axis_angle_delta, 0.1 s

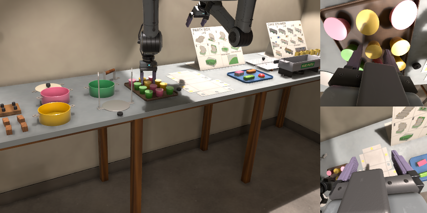R 490 -246 1138, 56 0 -83, 0 -100 0, 94. L 375 103 842, 0 0 -100, -24 -97 0, 58. Base. Camera -1246 771 1469, 83 -39 -41, -40 -91 4

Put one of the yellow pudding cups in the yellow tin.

right position: 0.0 0.0 0.0
left position: 0.0 0.0 0.0; gripper: 4.0
base: 0.0 0.0 0.0
